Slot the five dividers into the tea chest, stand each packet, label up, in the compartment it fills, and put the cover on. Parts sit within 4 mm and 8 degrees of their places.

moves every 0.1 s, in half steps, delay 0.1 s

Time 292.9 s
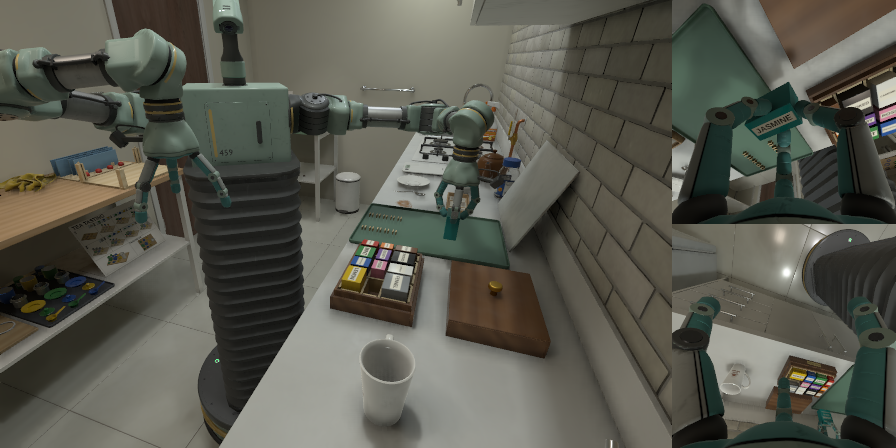C526 R432560403500600500549500587142t500418646i571541646m429541646e362511403 L581590454500600500468500405033t500523645i522488646m478487646e579540524

L380496409
L380496409
L380498409
L381498411
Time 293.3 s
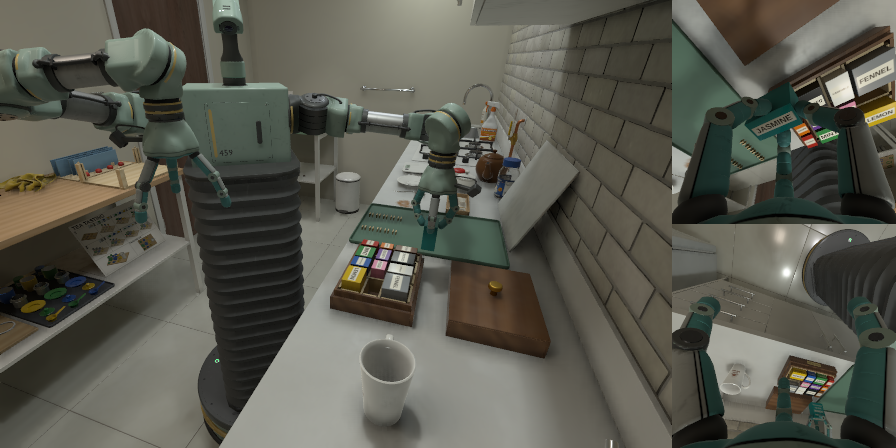C526 R432560403500600500549500587142t500418646i571541646m429541646e362511403 L562590439500600500468500405033t500523645i522488646m478487646e578545507

L382498413
L389496418t500494498i485504494m515505494e459506379
L395496424e457500387
L408496433500500500500e457496401
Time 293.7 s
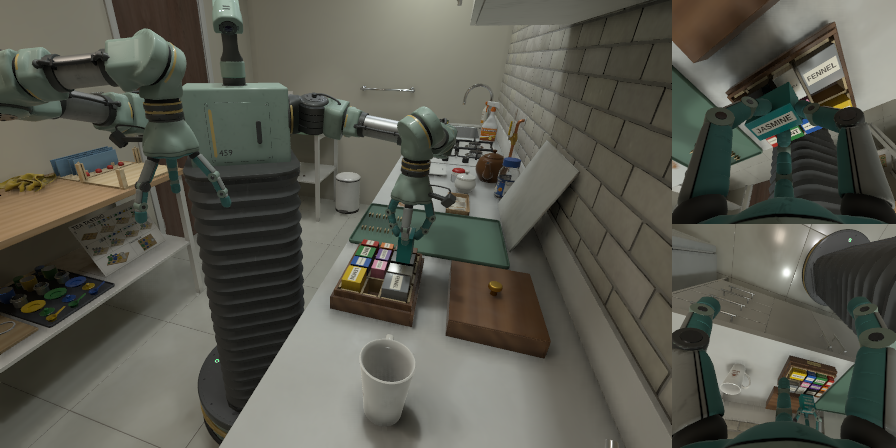C526 R432560403500600500549500587142t500418646i571541646m429541646e362511403 L544590425500600500468500405033t500523645i522488646m478487646e573548488

L420500442e460492415
L435508453e464500431
L449518463e470504448
L463522477e476514463
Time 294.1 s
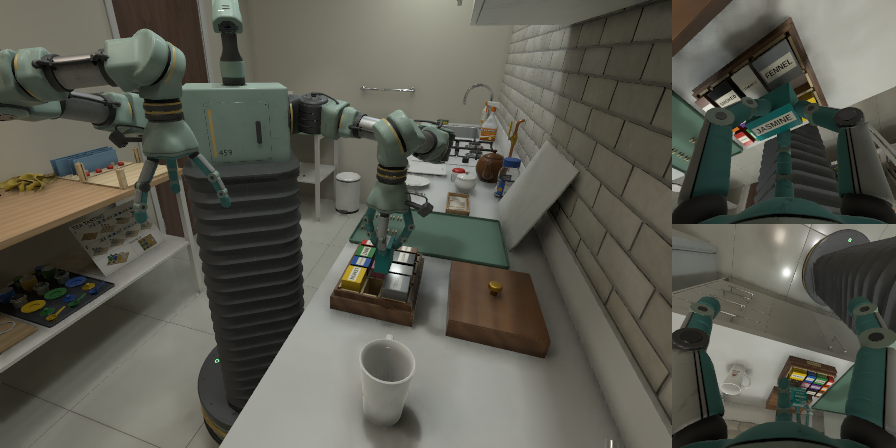C526 R432560403500600500549500587142t500418646i571541646m429541646e362510403 L531590415500600500468500405033t500523646i521487646m478487646e567547474

L476522485
L486512494
L492506497
hold
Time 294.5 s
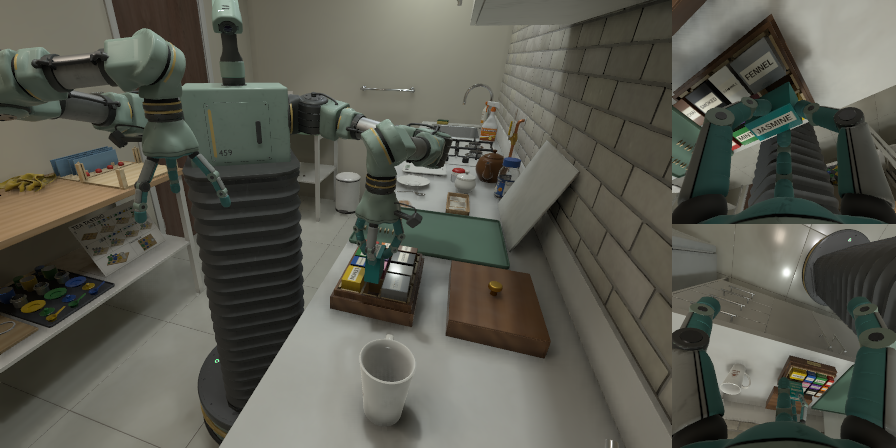C526 R432560403500600500549500587142t500418646i571541646m429541646e362510403 L527594412500600500468500405033t500523646i521487646m478487646e564549470

L498498501
hold
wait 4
L501496502
hold
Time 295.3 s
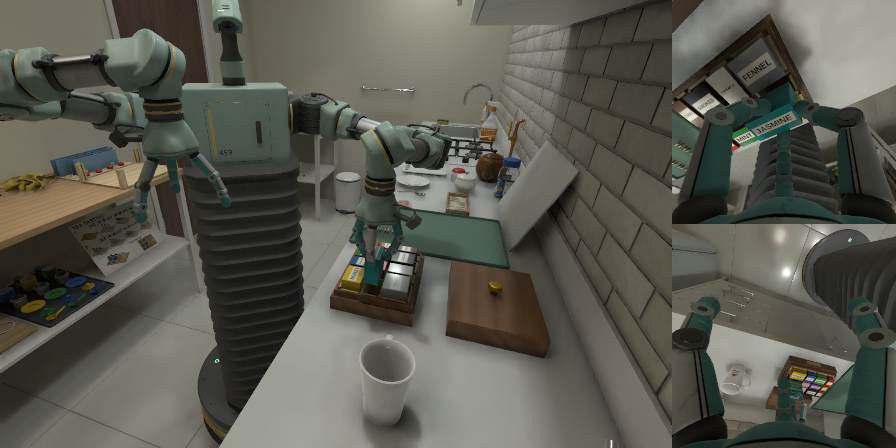C526 R432560403500600500549500587142t500418646i571541646m429541646e362511403 L526594412499600500468500405033t500523646i521487646m478487646e564549470

hold
L499498503
Lt500495498i484505493m516504493
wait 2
Li485504494m515504494
